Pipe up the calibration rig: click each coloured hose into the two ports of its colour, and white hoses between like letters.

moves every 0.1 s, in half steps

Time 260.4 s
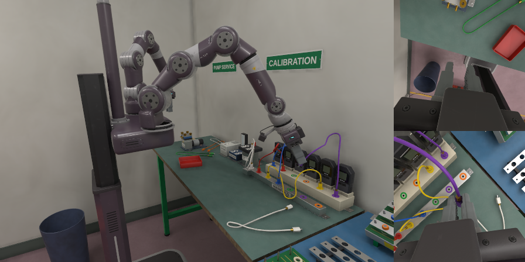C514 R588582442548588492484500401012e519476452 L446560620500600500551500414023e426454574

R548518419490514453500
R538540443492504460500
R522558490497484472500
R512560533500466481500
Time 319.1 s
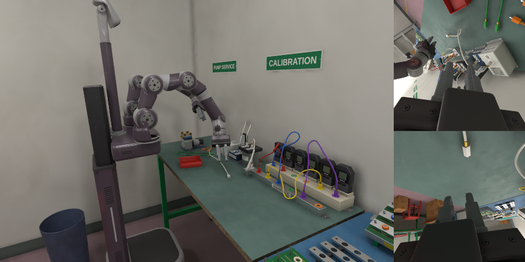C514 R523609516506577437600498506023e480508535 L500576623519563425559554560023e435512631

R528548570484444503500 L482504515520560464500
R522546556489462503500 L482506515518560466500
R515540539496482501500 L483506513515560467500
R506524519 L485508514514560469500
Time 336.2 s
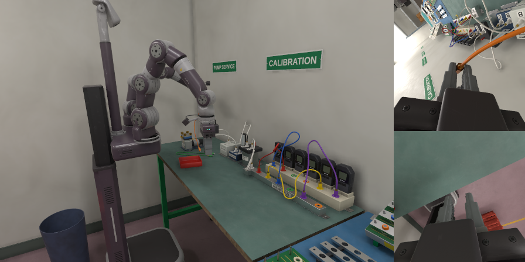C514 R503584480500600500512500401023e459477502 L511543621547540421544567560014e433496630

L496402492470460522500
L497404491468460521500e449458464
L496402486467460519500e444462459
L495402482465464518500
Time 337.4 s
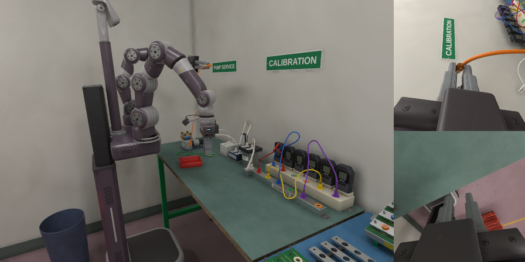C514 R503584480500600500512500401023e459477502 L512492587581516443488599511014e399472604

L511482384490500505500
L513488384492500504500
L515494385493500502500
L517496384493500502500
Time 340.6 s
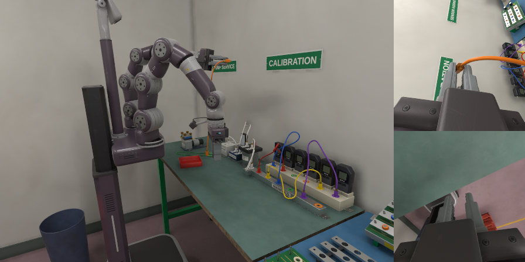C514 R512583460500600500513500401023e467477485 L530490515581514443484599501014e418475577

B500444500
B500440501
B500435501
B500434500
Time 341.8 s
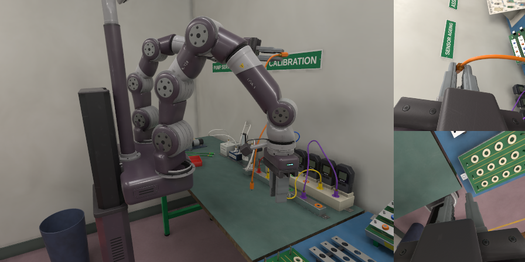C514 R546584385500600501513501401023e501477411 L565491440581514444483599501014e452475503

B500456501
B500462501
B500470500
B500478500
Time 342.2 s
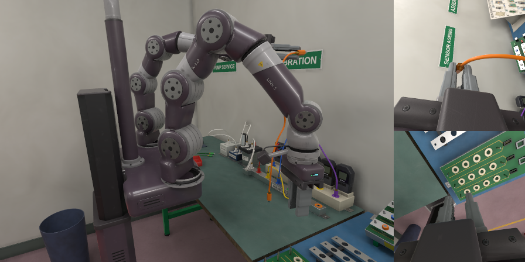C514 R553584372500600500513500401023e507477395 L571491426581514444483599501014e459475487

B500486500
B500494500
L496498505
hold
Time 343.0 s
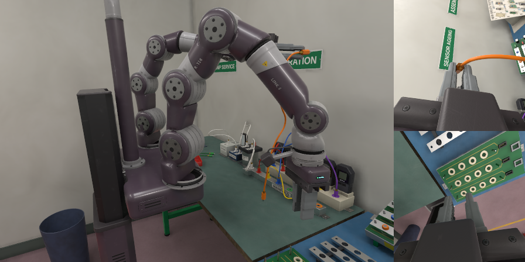C514 R554584370500600500513500401023e509477392 L572491424581514444483599501014e461475484

hold
hold
hold
L497498501
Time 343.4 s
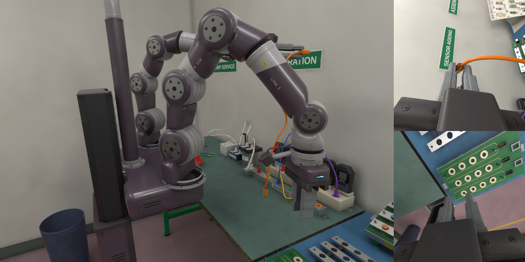C514 R554584370500600500513500401023e509477392 L572491425581514444484599501014e460475484

hold
hold
hold
hold
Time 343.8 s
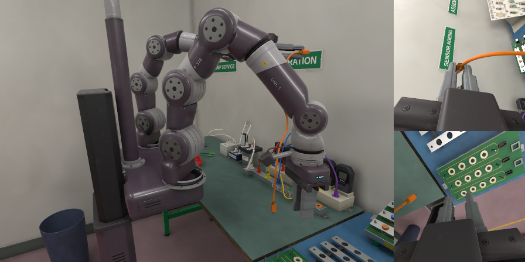C514 R554584370500600500513500401023e509477392 L572491425581514444484599501014e460475484

hold
hold
hold
hold
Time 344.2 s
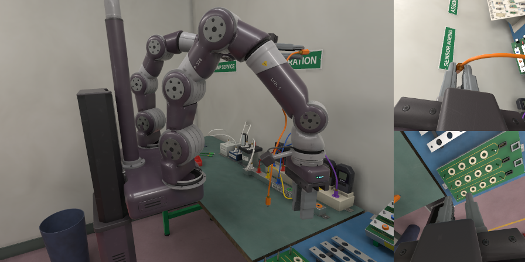C514 R554584370500600500513500401023e509477392 L572491425581514444484599501014e460475484

hold
hold
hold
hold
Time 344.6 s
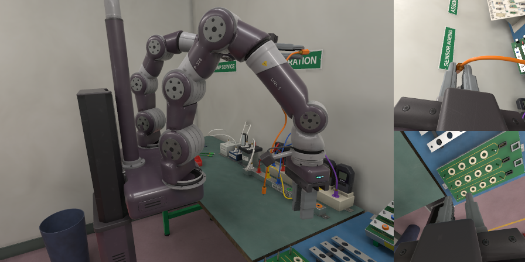C514 R554584370500600500513500401023e509477392 L572491425581514444484599501014e460475484

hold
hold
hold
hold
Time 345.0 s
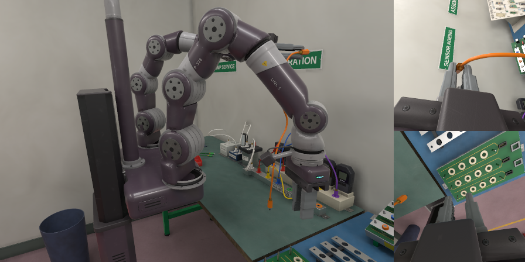C514 R554584370500600500513500401023e509477392 L572491425581514444484599501014e460475484

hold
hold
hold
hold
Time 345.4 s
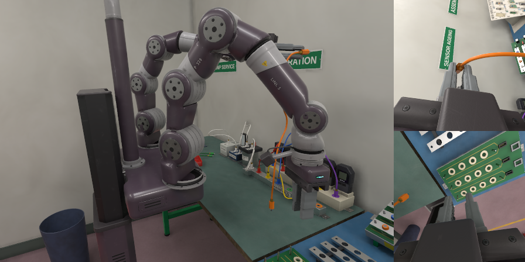C514 R554584370500600500513500401023e509477392 L572491425581514444484599501014e460475484

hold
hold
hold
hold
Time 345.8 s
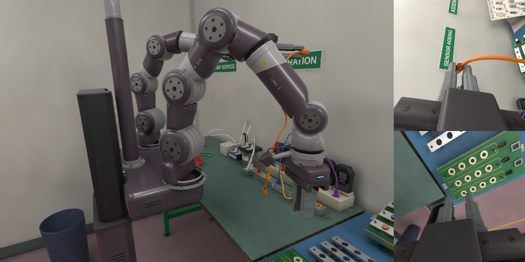C514 R554584370500600500513500401023e509477392 L572491425581514444484599501014e460475484

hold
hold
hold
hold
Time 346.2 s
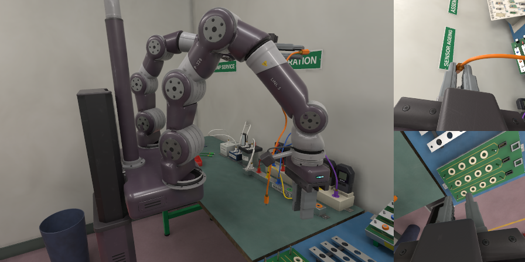C514 R554584370500600500513500401023e509477392 L572491425581514444484599501014e460475484

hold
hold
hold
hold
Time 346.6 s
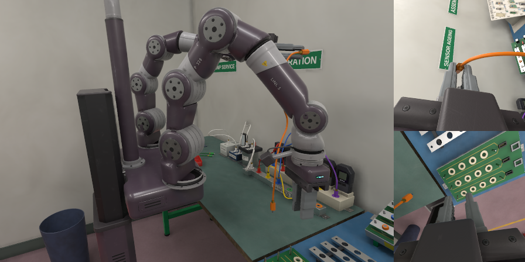C514 R554584370500600500513500401023e509477392 L572491425581514444484599501014e460475484

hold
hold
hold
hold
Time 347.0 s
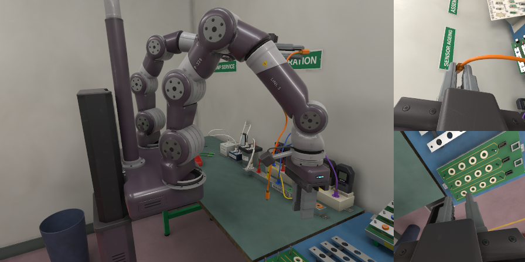C514 R554584370500600500513500401023e509477392 L572491425581514444484599501014e460475484

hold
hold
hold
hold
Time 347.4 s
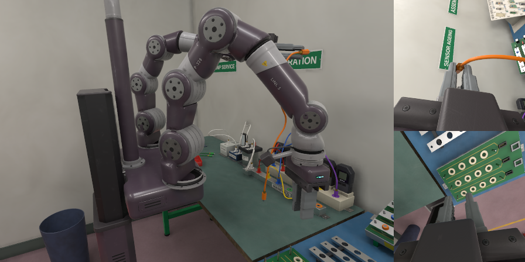C514 R554584370500600500513500401023e509477392 L572491425581514444484599501014e460475484

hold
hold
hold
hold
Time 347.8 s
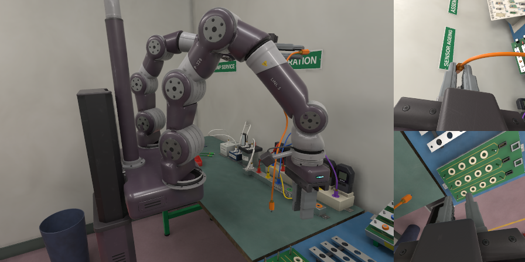C514 R554584370500600500513500401023e509477392 L572491425581514444484599501014e460475484

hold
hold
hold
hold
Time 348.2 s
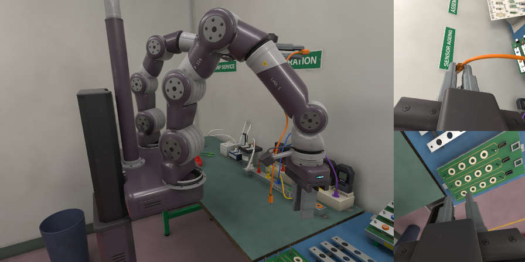C514 R554584370500600500513500401023e509477392 L572491425581514444484599501014e460475484

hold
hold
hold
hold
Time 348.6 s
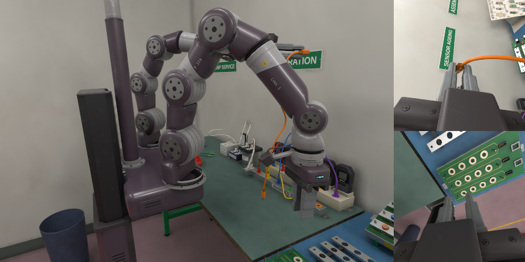C514 R554584370500600500513500401023e509477392 L572491425581514444484599501014e460475484

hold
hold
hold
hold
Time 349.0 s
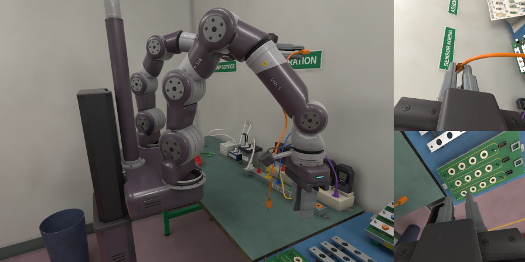C514 R554584370500600500513500401023e509477392 L572491425581514444484599501014e460475484

L501524503497498503500
L505554504493496508500
L508582509487494513500
L510600514484490518500e515528492
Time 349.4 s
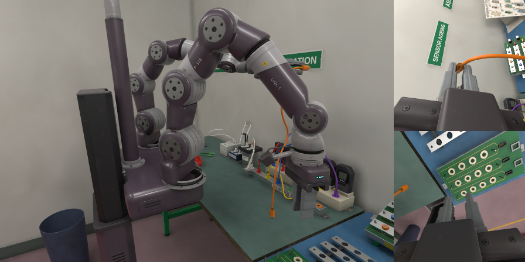C514 R554584370500600500513500401023e509477392 L574504426582516445477597493014e462480483

L512606521482484522500e522518490
Re501502498 L515606530479480525500e527510490
L517600539474476527500e528514492
L519592546472472529500
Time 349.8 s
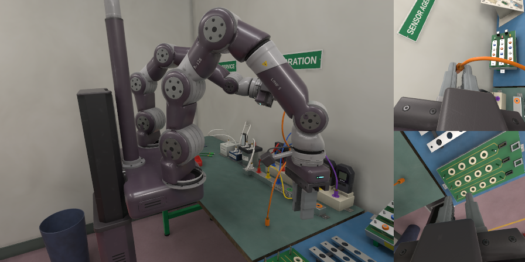C514 R554584370500600500513500401023e509477392 L577527432586524455462588472014e467483482

L519584550469468530500
L521578553470466528500
L524572554468464527500
L528568556468460527500
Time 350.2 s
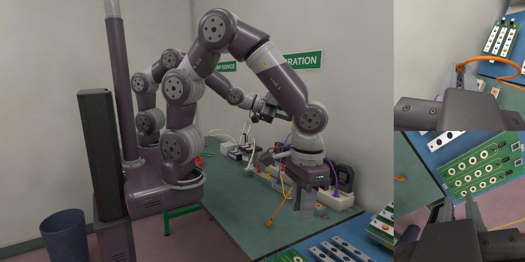C514 R554584370500600500513500401023e509477392 L583544444590534472456569442014e473488480

L531564554469458525500
L533562555467454523500
L535556554466452520500
L534552551467452519500
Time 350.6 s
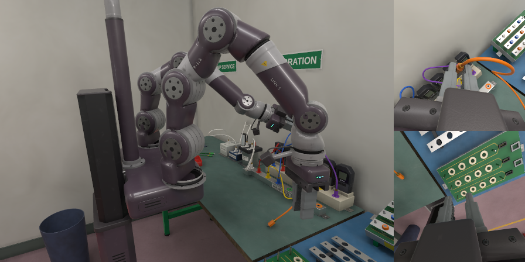C514 R554584370500600500513500401023e509477392 L590557455589545493471545415014e483491478

L536552550467452517500
L538554550468450515500
L536556550469450511500
L535560547472452510500
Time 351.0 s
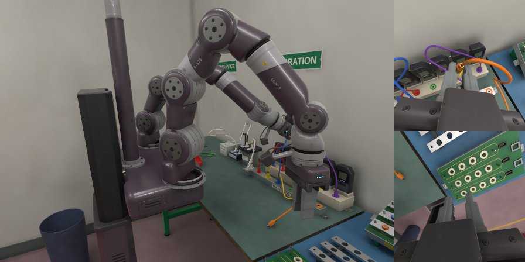C514 R554584370500600500513500401023e509477392 L599571466582555513502521402014e495497475

L534566545472454508500
L532576544475456506500
L531586542478462503500
L527594534483468501500
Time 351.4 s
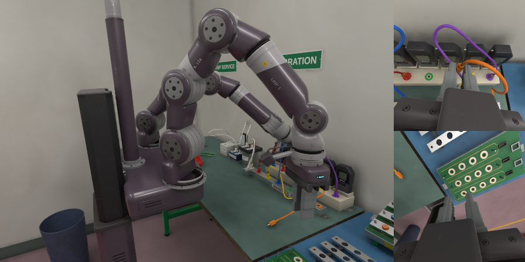C514 R554584370500600500513500401023e509477392 L606589475573563528531505405013e507509473

L522600530487476500500
L518596523492484499500
L510582516
L504556508498498499500
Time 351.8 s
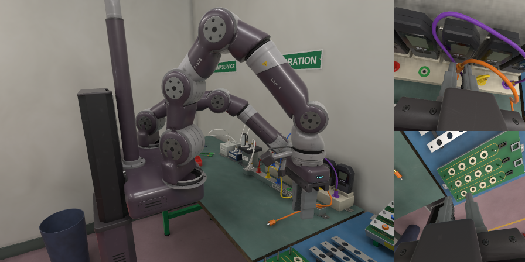C514 R554584370500600500513500401023e509477392 L609609479569565532541501409013e515527473

L501526503
hold
hold
L497498501
Re492510504 L497496501
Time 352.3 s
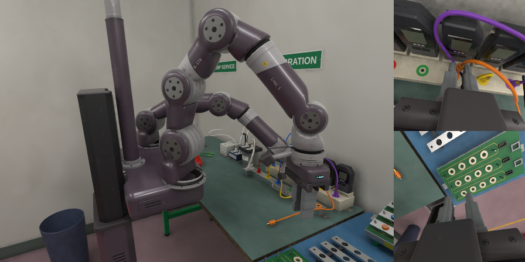C514 R554584370500600500513500401023e509477392 L609611480569565532541500409013e515530473

L490486505
L482474511
L473464518
L466468527
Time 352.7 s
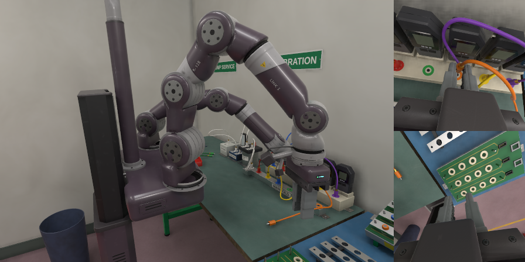C514 R554584370500600500513500401023e508479393 L606606481570565531541500409013e513524475

L469474525
L477486520
R497498501 L487494513
hold
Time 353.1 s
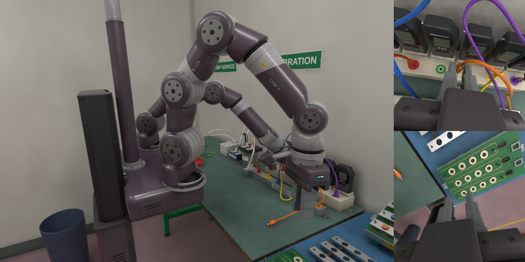C514 R554584370500600500513500401023e508479393 L601603486569565531541500409013e510519477

hold
hold
hold
hold
L498500499
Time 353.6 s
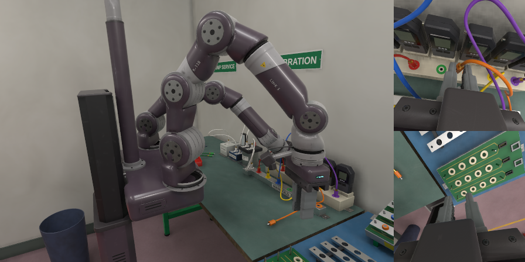C514 R554584370500600500513500401023e508479393 L601603486569565532541500409013e510519477

L502512501
L509526497
L521536486
L531536475
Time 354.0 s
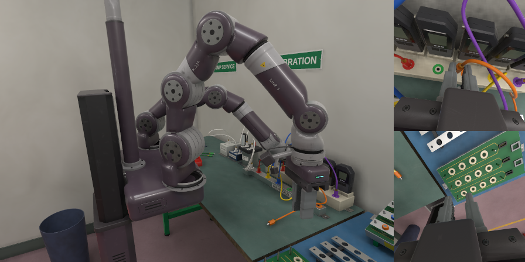C514 R554584370500600500513500401023e508479393 L604609484569565532541501409013e513525476

L528524471
L519510475
L509500486
hold
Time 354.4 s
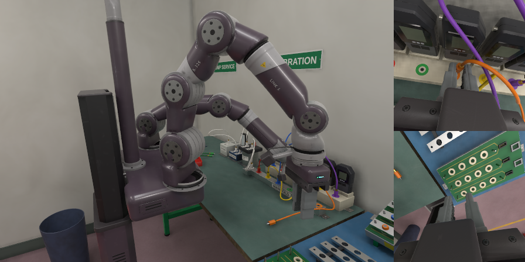C514 R554584370500600500513500401023e508479393 L609612480569565532541501409013e515531473

L497498501
hold
hold
hold
L495502503494500494500
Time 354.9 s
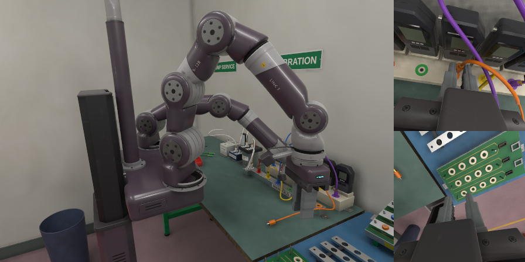C514 R554584370500600500513500401023e508479393 L609612480569565532541500409013e516531473

L494506504486500491500
L492508506484500491500
L492508506484500491500
L495510503490500492500
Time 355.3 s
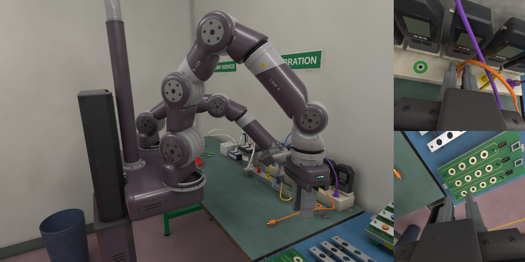C514 R554584370500600500513500401023e508479393 L608614480574563525541488410013e514532476

L495510503
L497506501
hold
hold
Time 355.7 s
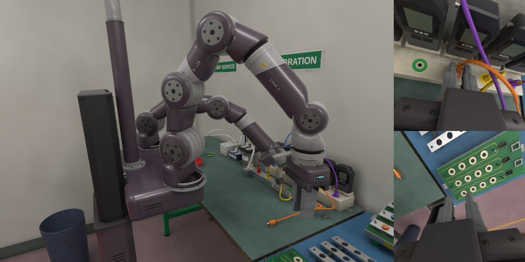C514 R554584370500600500513500401023e508479393 L608616480575562524541486410013e514533476

hold
hold
hold
L496496501
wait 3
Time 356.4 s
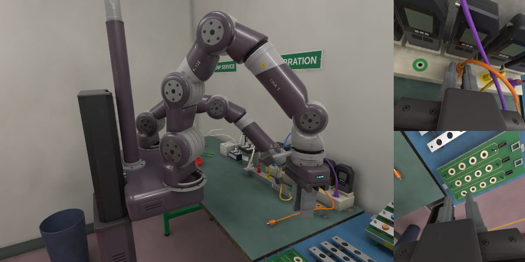C514 R554584370500600500513500401023e508479393 L608616480575562524541486410013e513533476

L498500499499500504500
L498502499496500505500
L496508501496500505500
L495512503
